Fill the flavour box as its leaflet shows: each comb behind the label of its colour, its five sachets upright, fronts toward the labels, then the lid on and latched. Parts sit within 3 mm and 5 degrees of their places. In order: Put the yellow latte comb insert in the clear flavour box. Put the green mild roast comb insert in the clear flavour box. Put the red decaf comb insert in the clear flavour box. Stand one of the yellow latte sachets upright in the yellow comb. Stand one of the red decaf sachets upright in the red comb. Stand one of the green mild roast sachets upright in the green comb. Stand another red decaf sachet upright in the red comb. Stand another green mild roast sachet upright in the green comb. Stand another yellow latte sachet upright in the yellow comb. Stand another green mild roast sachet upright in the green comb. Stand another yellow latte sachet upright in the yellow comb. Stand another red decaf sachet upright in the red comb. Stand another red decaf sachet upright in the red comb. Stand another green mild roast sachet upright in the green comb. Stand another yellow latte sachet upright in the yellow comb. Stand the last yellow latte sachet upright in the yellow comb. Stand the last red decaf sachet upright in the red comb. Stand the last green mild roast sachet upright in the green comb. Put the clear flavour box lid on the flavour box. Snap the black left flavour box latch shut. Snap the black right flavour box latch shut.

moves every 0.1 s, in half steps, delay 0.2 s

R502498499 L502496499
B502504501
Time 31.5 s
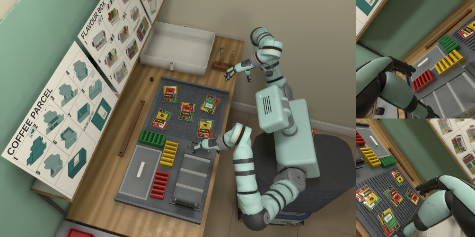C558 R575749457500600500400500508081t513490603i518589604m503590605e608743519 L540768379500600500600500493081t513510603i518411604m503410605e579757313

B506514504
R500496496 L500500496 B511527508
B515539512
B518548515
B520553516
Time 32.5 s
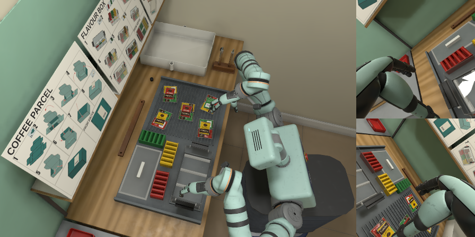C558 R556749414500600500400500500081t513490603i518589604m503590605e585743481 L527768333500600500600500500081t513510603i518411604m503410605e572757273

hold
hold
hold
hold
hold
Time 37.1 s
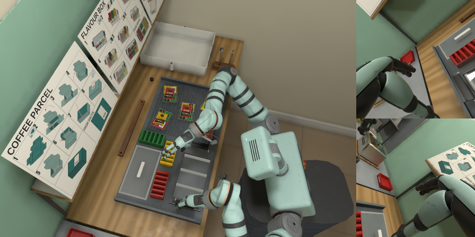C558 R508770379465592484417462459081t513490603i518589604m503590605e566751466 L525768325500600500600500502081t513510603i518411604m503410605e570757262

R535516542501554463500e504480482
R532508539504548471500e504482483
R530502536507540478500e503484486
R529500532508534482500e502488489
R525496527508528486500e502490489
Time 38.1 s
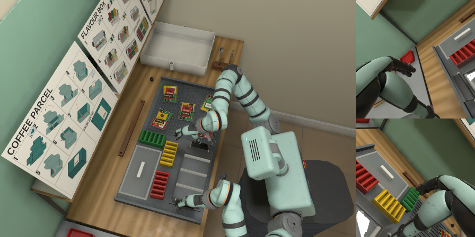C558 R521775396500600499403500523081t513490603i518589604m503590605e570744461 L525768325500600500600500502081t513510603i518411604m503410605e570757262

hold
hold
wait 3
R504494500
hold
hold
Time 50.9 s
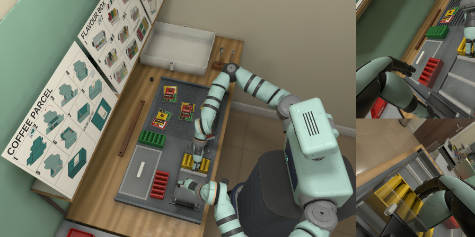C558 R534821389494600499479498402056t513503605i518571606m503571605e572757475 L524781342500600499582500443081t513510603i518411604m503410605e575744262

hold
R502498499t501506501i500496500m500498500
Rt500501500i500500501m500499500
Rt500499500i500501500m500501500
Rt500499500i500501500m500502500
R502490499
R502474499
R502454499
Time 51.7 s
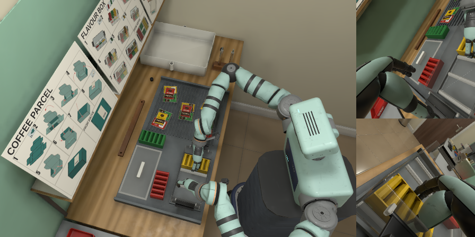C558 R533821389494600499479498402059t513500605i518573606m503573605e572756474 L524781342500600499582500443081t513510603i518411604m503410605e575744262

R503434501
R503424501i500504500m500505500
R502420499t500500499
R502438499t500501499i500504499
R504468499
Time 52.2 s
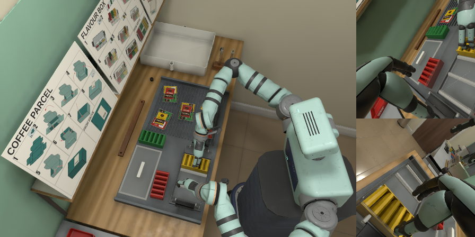C558 R533806389494600499479498402061t513501605i518574606m503575605e573750476 L524781342500600499582500443081t513510603i518411604m503410605e575744262

hold
Rt499499500i500501500
hold
hold
R459496526501502504500t500498500i500502500m500502500
R415496553502502506500t500495500i500505500m500505500
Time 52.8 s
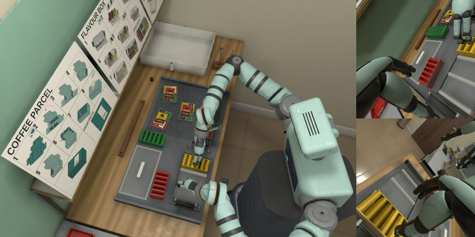C558 R534800389494600499479498402064t513501604i518578605m503578605e574746476 L524781342500600499582500443081t513510603i518411604m503410605e575744262

R400494563502502506500e490514491
R400494563503502507500
R402494562505502509500
R402494562505504509500
R399492561504504509500
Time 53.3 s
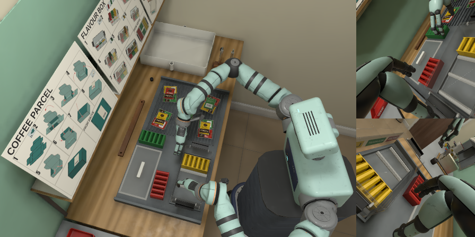C558 R507800405489599502477499403074t512496604i518583605m503582605e572750474 L524781343500600499582500443081t513510603i518411604m503410605e575744262

R401496561504502509500
R410506557505502509500
R426520547505504507500
R459540526502502506500
R488554509
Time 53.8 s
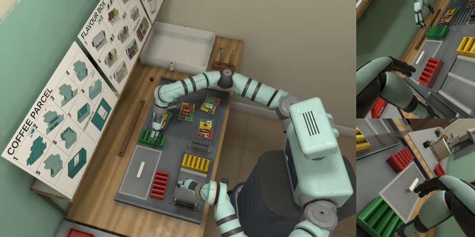C558 R484801420484599504475500403074t512496604i518583605m503582605e565755464 L524781343500600499582500443081t513510603i518411604m503410605e575744262

R501560502e494530485
R502556499
R504534499
hold
hold
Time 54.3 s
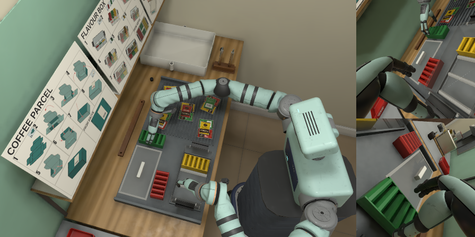C558 R480815422483598505475500403074t512496604i518583605m503582605e562763458 L524781343500600499582500443081t513510603i518411604m503410605e575744262

hold
hold
R504520500501500502500
R507540502
R506528500
hold
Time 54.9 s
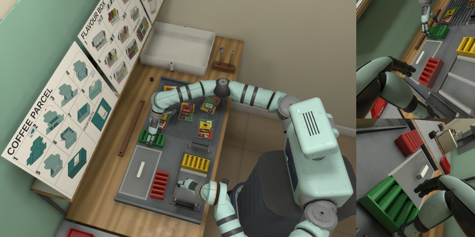C558 R480818423482598505475501403074t512496604i518583605m503582605e562765458 L524781342500600499582500443081t513510603i518411604m503410605e575744262

hold
hold
hold
R504496500t500503500i500497500m500497500
Rt500508500i500491500m500491500
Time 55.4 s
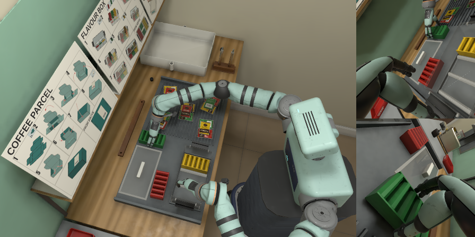C558 R480822423482598505475501403074t512496604i518583605m503582605e562767458 L524781342500600499582500443081t513510603i518411604m503410605e575744262

Ri500494500m500496500
Rt500505500
Rt500501500i500498500m500498500
Rt500504500i500495500m500495500
hold
Rt500504500i500499500m500495500
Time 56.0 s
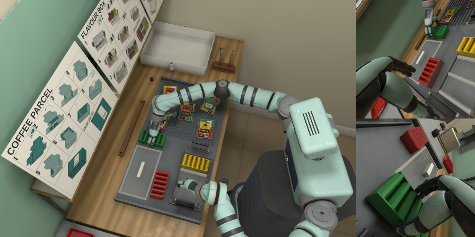C558 R480822423482598505475501403061t513503605i518576605m503577605e563767458 L524781342500600499582500443081t513510603i518411604m503410605e575744262

Rt500504500i500497500m500499500
Rt500510500i499494500m500498500
R504490499t501515500i499490500m500497500
R504454499m500496500
R504414499t501515499i500490499m500494499
R504396500i500489500e499448503
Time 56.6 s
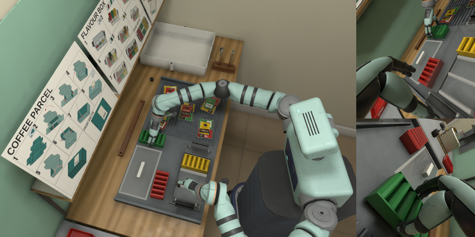C558 R480818423482598505475500403055t513505605i517573605m503574605e563765459 L524781343500600499582500443081t513510603i518411604m503410605e575744262

R507396497t500514499e497446499
R522408479i500490500
R542428459
R565458435
R582484418
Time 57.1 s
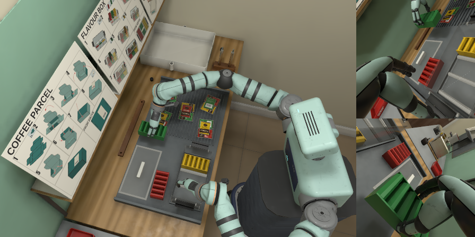C558 R483796419481598506475501403055t513505605i518573605m503573605e564754462 L524781342500600499582500443081t513510603i518411604m503410605e575744262

R590494409e512476515
R591496406e505474502
R589498407e500478494
R591500406
R591498406
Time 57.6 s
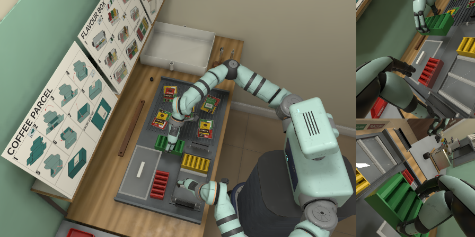C558 R505792397481598506474501403055t512505605i518573605m503573605e569745469 L524781342500600499582500443081t513510603i518411604m503410605e575744262

R588498409
R574510425
R557520442
R533514468
hold
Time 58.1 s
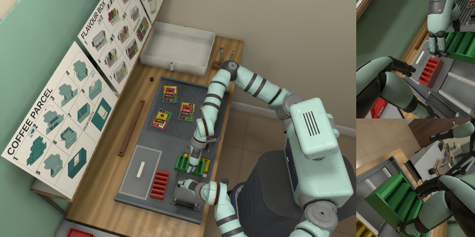C558 R527794374481598506475501403055t512505605i518573605m503573605e566739462 L524781342500600499582500443081t513510603i518411604m503410605e575744262

hold
hold
R503506501497502499500
R502514499497502497500
R500516500
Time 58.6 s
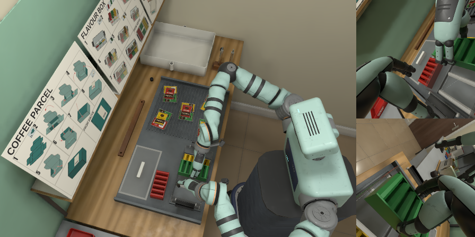C558 R529796371482598505475500403055t512505605i518573605m503573605e565740460 L524781342500600499582500443081t513510603i518411604m503410605e575744262

R501514502
R503508501
hold
hold
hold
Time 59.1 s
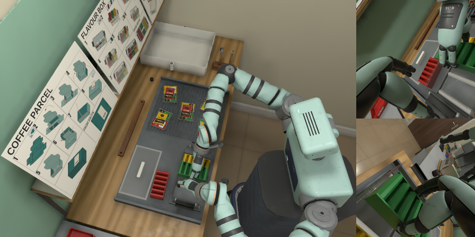C558 R529800371483598504474500403055t512505605i518573605m503573605e564743460 L524781342500600499582500443081t513510603i518411604m503410605e575744262

R503532501
R503568501e490538491
R503582501
R503576501
R504556500
R504532500
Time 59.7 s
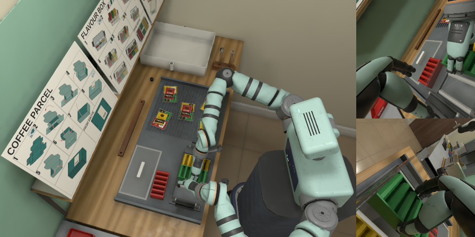C558 R529812371483598504474500403055t512505605i518573605m503573605e563749459 L524781342500600499582500443081t513510603i518411604m503410605e575744262

R504514500
hold
hold
hold
Rt501507500i500495500m500498500 L482508515500494500500t500495501i500505501m500505500
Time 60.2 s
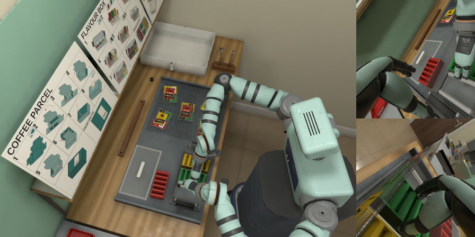C558 R529821371483598504474500403055t512505605i518573605m503573605e562755459 L524781342500600499582500443081t513510603i518411604m503410605e575744262

Rt501500500i500500501m500499500 L463518527500486500500
Rt500499500i500501500m500501500 L457520533500484500500t500496501i500505501m500505500
R500494500t500499500i500502500m500502500 L457520533501484502500t500495501i500503501m500501500
R502474499t500498500i500502500m500503500 L456520531501482502500t500486502i500508502m500503501
R502450499t500498500i500503500m500503500 L458520531501482502500t500497501i500502500m500501500
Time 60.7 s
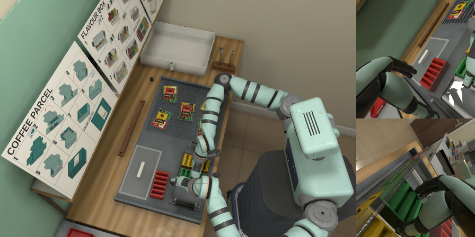C558 R529821371483598504474500403058t512503604i518574606m503574605e562755459 L516785348500600499587499451077t513506604i518416605m503415605e570746269

R503424501 L459520533501484502500t500491501i500506500m500504500
R504410505500502500500 L458520531501484502500t500486501i500508501m500506500
R509418531499512498500 L458520531499482503500t501483500i500510501m500507500
R516436565497526497500 L458520531499482503500t500509498i500494499m500498500
R521454590496536495500 L459522533501484502500t500516498
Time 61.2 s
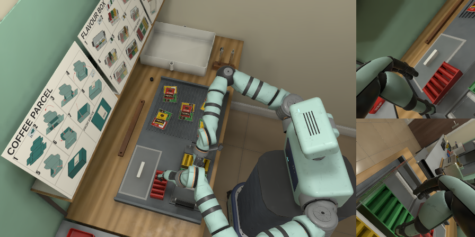C558 R529804372483598504472499404063t512501604i518577606m503577605e564746460 L503792356501600500594499466056t513491607i518425607m504420606e562749282

R524468604496542495500 L463524531501486502500
R524472609496544495500 L472528523501488502500
R524474609495544493500 L481530513501492502500
R525474608495544493500 L489532506501496502500
R526474610495544493500 L496530501
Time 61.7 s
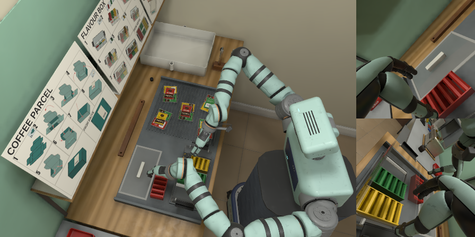C558 R535794399488599505440497420063t512501604i518577606m503577605e580737480 L493799364501600500598499478073t513503605i518418606m503417605e558753296

R524474611495544493500 L502528499
R524474609495544493500 L504530499
R524472609497544493500 L503530497
R524474611497546493500 L501528497
R524474611496546495500 L501528497
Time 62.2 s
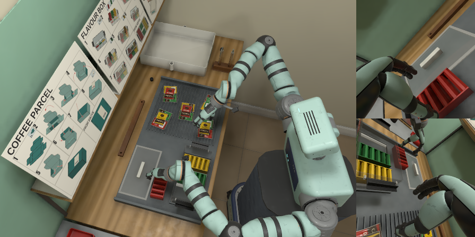C558 R541787429495600502413497451063t512501604i518577606m503577605e608734495 L492808364500600500598500479074t513504605i518418606m503417605e558759298

R523476602496542495500 L504526499
R515484563499526496500 L504516499
R506492521
hold
hold
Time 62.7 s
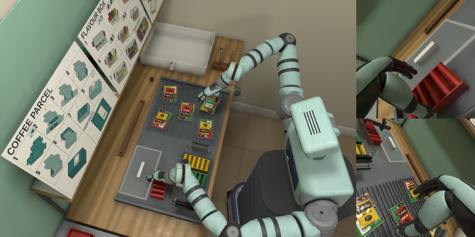C558 R547782452499600499402499482063t512501604i518577606m503577605e631733499 L492815364500600500598500479074t513504605i518418606m503417605e558763298

R502496499
hold
L503494497e497494503
hold
L503496497
hold
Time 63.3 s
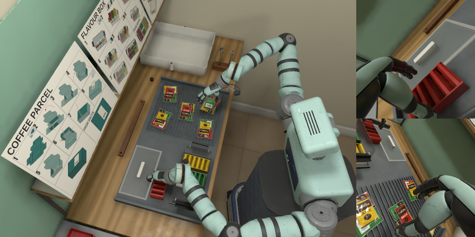C558 R547782452500600500402500482063t512501604i518577606m503577605e631733499 L492815364500600500598500479074t513504605i518418606m503417605e558762298

hold
L503510497
L501522497500498500500
L502528499
L502526499
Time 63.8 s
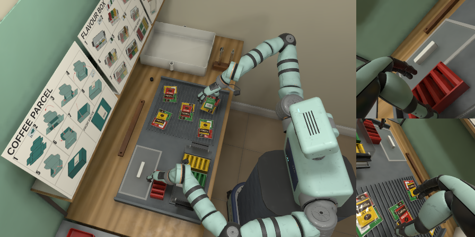C558 R547782452500600500402500482063t512501604i518577606m503577605e631733499 L492816364500600500598500479074t513504605i518418606m503417605e558763298

L501514497
hold
hold
Lt500498500i500502500m500502500
Lt500493500i500508500m500508500
Lt500489500i500511500m500512500
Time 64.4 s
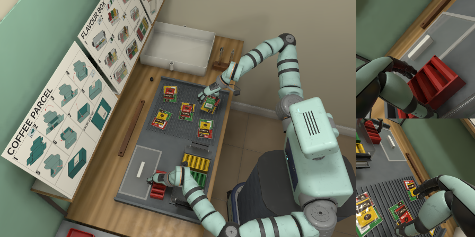C558 R546782452500600500402500482063t512501604i518577606m503577605e631733499 L492822364500600500598500480074t513504605i518418606m503417605e558766299

Lt500496500i500499500m500500499
Lt500496500i500502500m500501500
Lt500491500i500505500m500502500
L502490499t500487500i500511500m500506500
L502456499
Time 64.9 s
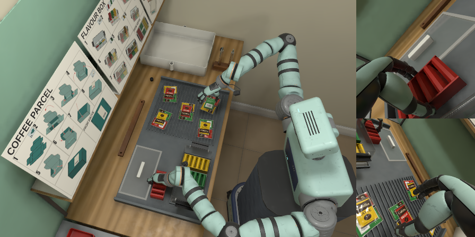C558 R546782452500600500402500482063t512501604i518577606m503577605e631733499 L492822364500600500598500480060t513496605i518424606m503423605e558766299

L504420499t501487499i500509499m500505499
L504402499
L504400499500502500500i499509500
L512410493500514500500m500504500
L522424490500528500500e507464472
